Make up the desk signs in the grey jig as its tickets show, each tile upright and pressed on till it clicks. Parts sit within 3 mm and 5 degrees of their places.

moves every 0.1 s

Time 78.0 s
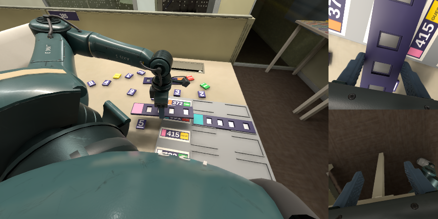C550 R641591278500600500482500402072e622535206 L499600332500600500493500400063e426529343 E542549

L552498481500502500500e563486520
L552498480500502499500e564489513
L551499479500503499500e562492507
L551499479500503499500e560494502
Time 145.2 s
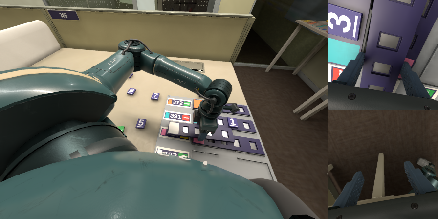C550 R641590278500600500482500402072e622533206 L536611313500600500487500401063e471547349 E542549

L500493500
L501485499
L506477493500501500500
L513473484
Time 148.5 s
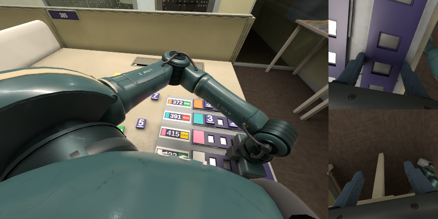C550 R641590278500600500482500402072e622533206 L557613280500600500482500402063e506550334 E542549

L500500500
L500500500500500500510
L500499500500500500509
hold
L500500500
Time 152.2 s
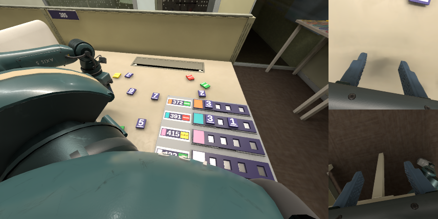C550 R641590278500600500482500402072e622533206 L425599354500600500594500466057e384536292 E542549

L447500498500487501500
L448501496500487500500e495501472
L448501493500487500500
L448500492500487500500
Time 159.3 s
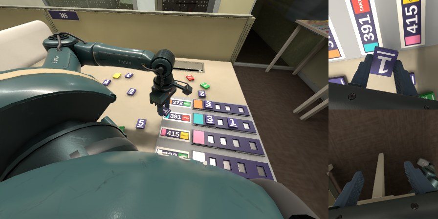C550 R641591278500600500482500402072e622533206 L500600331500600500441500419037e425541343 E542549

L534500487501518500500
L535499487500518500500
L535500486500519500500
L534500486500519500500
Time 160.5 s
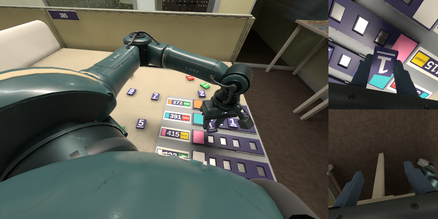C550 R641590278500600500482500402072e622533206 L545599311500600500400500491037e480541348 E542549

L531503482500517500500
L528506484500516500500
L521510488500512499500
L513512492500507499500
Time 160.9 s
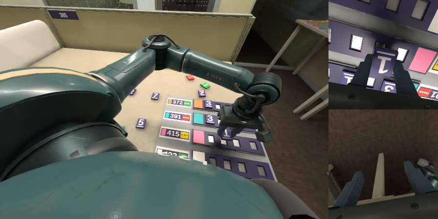C550 R641590278500600500482500402072e622533206 L557602304500600500401500514037e493542343 E542549

L506508496500503500500
L502502499500501500500
hold
hold
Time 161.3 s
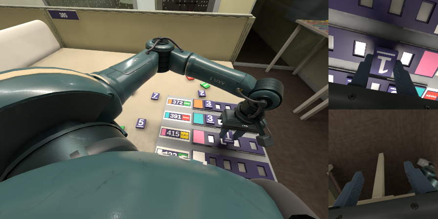C550 R641590278500600500482500402072e622533206 L559604303500600500402500517037e494543342 E542549

L500506501
L500512501500501500500
L499514501
L500512500500501500500
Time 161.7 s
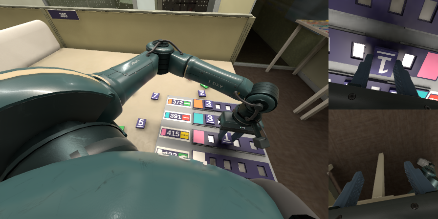C550 R641590278500600500482500402072e622533206 L559608303500600500402500518037e494545342 E542549

L500508500
L500505500
L499505500
L499507500
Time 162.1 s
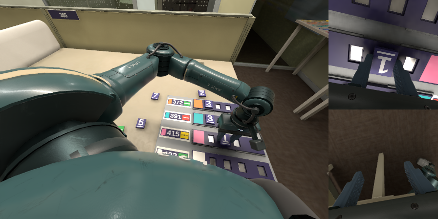C550 R641590278500600500482500402072e622533206 L559610303500600500402500519037e494547342 E542549

L498513500500500501500
L497520501499500502500
L497520501
L497520501
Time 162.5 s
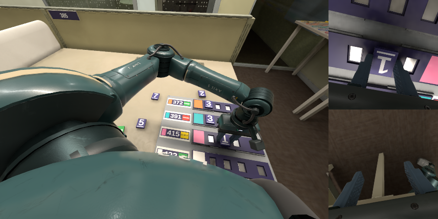C550 R642590278500600500482500402072e622533206 L559611304499600500402499519037e495547342 E542549

hold
hold
L498510501500500500500
L500502500500500499500
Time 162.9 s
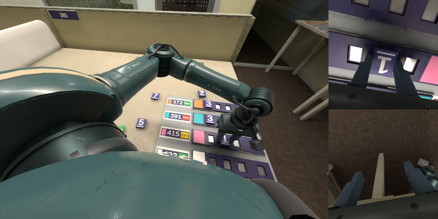C550 R641590278500600500482500402072e622533206 L559611303499600500402499519037e495547342 E542549

L500499500
L500497500
hold
hold
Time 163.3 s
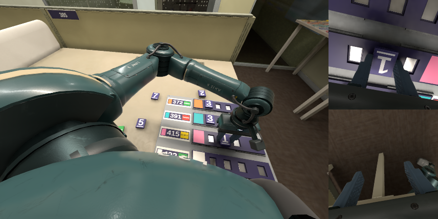C550 R641590278500600500482500402072e622533206 L559610303500600500402500519037e494547342 E542549

hold
L500500500
L500501500500500500510
L500501500
hold
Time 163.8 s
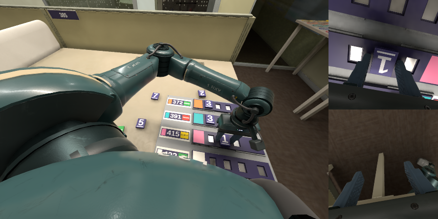C550 R641590278500600500482500402072e622533206 L559611303500600500402500519047e494547342 E542549

hold
L500499500
L500493500
L500485503
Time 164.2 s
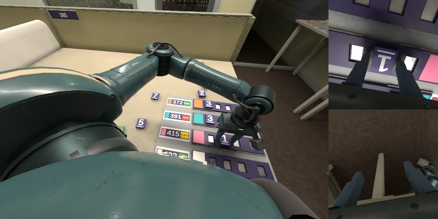C550 R641590278500600500482500402072e622533206 L559609303500600500402500519047e494546342 E542549

L499478513500499500500
L497475526500498500510
L496481538500498500500
L496489547500497500500
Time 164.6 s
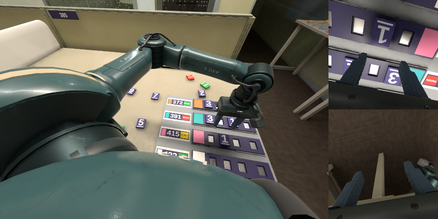C550 R641590278500600500482500402072e622533206 L557600316500600500401500516057e489541345 E542549

L496495551500497500500
L496498552500497500500
L496499552500497500500
L496500552501497500500
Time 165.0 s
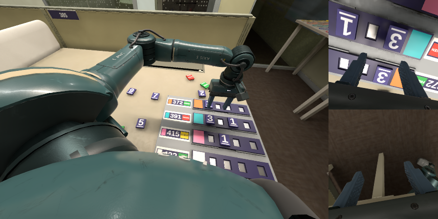C550 R641590278500600500482500402072e622533206 L555599339500600499401500512057e481541348 E542549

L496500552501497500500
L496500552500497500500
L496501552500497500500
L496504551501497500500
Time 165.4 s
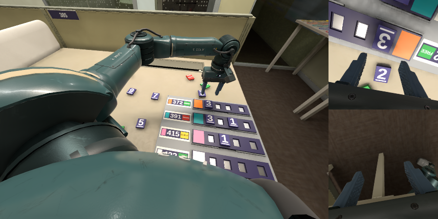C550 R641590278500600500482500402072e622533206 L553599362500600500400500507057e479541348 E542549

L496510546501497500500
L497515538
L498518525500499499500
L500517512
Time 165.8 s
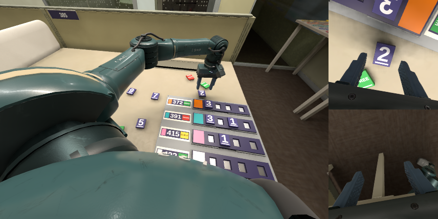C550 R641590278500600500482500402072e622533206 L552606376500600499400500504057e482543347 E542549

L501510504501499500500
hold
hold
hold
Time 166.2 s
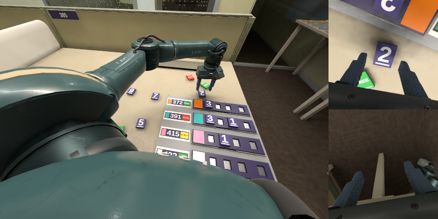C550 R641590278500600500482500402072e622533206 L552607376500600500400500504057e483544347 E542549

L499507500500501500500
L499514500
L499516500
L500513500
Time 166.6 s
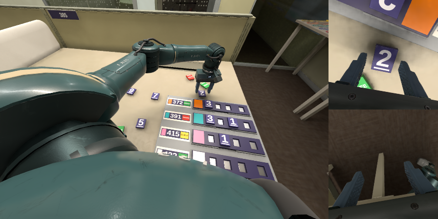C550 R641590278500600500482500402072e622533206 L552612376500600500400500505057e483546346 E542549

L500509500
L500505500
hold
hold
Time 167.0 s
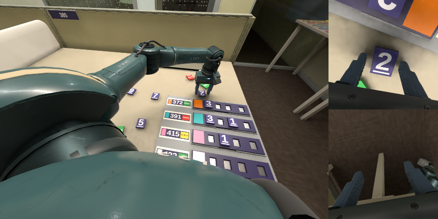C550 R641590278500600500482500402072e622533206 L551615376500600500400500505057e483548346 E542549

L500500500500501500460
L500500500500501500460
L500500500500500500460
L500500500500500500460
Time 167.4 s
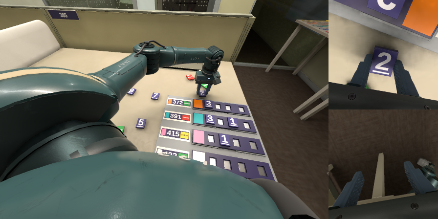C550 R641590278500600500482500402072e622533206 L551615376500600500400500505038e483548346 E542549

L500500500500500500462
hold
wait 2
L500491500
L500481499500499500500
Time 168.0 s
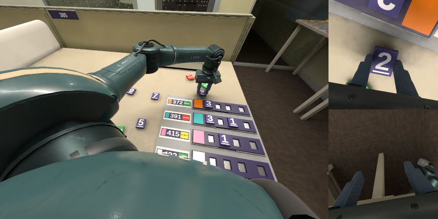C550 R641590278500600500482500402072e622533206 L552612376500600500400500505037e483547346 E542549

L500470494500495500500
L500466488500490500500
L500472484500486500500
L500484480499483500500
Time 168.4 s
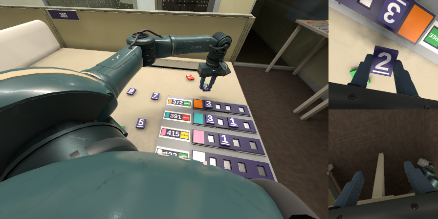C550 R641590278500600500482500402072e622533206 L552600371500600501401500489037e480541348 E542549

L500494479499481500500
L500498479500481500500
L500500479500481500500e496497501
L500500479499480500500e497497501
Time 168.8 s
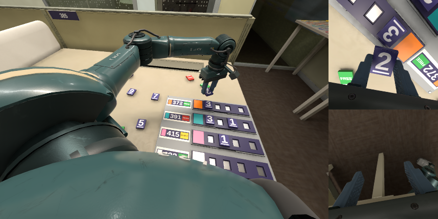C550 R641591278500600500482500402072e622534206 L552600362500600500408501461037e478542348 E542549

L501501479499480500500
L501502479499481501500
L501499479500481500500
L500500478500481500500
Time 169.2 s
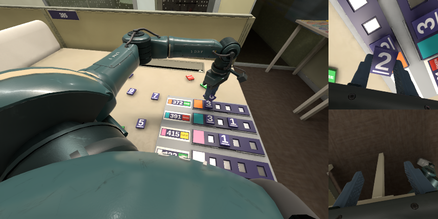C550 R641590278500600500482500402072e622533206 L552599352500600500423500436037e477540349 E542549

L500500479500481500500
L501500479499481500500
L501500479499481500500
L500501478500481500500
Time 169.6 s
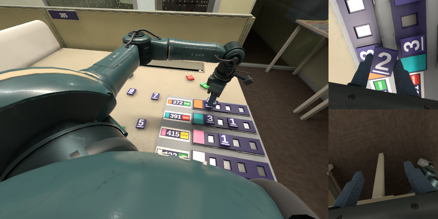C550 R641590278500600500482500402072e622533206 L553599343500600500445500417037e477541349 E542549

L500500478500481500500
L500500479500480500500
L501500479500480501500
L501501479500481501500
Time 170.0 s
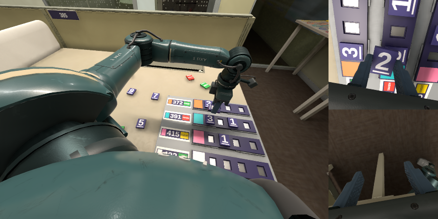C550 R641590278500600500482500402072e622533206 L553599335500600500468500405037e479541348 E542549

L500501479499481500500
L500500479499481499500
L501500479500481500500
L501500479500481500500
